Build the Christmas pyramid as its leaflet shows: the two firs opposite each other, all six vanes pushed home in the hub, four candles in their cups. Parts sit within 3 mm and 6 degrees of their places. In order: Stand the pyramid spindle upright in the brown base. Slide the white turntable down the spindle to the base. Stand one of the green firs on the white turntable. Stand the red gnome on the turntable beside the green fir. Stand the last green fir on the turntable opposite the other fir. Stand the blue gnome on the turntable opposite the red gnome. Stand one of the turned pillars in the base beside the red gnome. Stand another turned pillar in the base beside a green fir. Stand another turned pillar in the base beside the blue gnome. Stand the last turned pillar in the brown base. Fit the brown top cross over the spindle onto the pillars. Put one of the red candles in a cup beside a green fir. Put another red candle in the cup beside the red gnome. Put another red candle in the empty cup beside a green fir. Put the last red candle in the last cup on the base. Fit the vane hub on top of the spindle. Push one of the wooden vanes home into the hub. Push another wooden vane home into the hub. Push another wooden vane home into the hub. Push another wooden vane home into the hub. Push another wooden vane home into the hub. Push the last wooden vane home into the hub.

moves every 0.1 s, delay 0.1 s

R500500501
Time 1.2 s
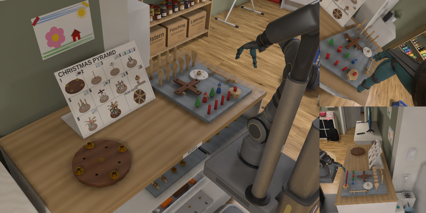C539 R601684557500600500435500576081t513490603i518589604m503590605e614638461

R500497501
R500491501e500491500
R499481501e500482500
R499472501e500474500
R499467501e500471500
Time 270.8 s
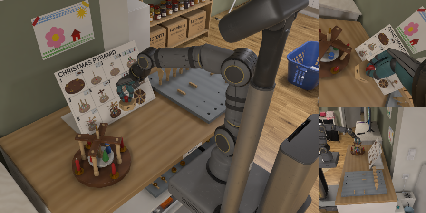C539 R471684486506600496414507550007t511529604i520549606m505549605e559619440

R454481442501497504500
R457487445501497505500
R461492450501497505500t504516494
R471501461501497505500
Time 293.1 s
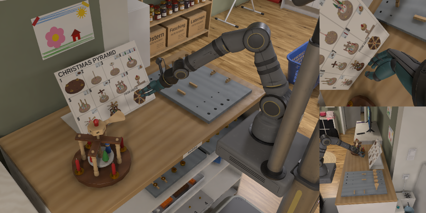C539 R486706529411539478516574565016t513526604i520554605m505555605e588627502

R526504572512507477500m500501501e494509516
R528500572512507476500t500494502m500502501e494510517
R530497570511507476500
R530493570511507476500i500501500
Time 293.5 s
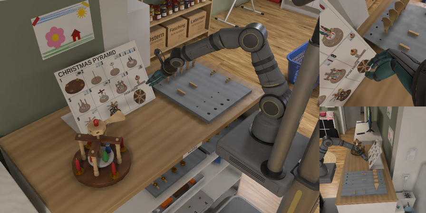C539 R494708551422562491538558572017t513524604i520554605m505555605e586629506

R531490569511507476500
R531489569510507476500
R532489568511507476500
R532491567511508475500
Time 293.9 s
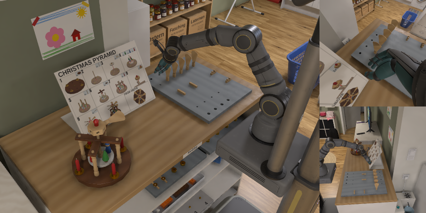C539 R504706573441581503556538574018t513524605i520555605m505555605e583633511

R529497561512508475500
R525503554512508476500
R518511539511506479500
R511515525509505484500
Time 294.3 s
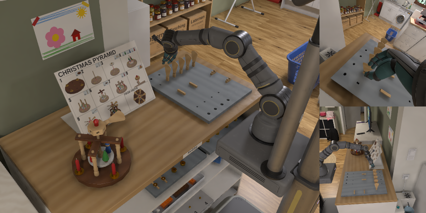C539 R514706592465592517568513572018t513524605i520555605m505555605e576642517

R505513513506503490500
R502508506
hold
hold
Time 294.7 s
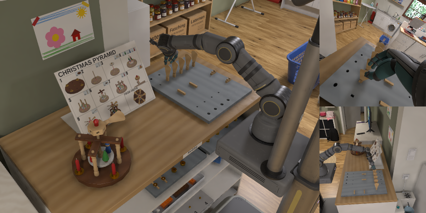C539 R516710597476594524572500570018t513524605i520555605m505555605e571649519

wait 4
R501500500
hold
hold
hold
R500511499
R500523499
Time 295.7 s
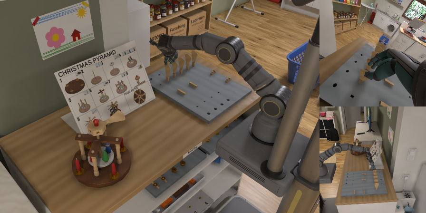C539 R516710597476594525572500570018t513524605i520555605m505555605e571649519

R500531499
R500531500
R500523500
hold
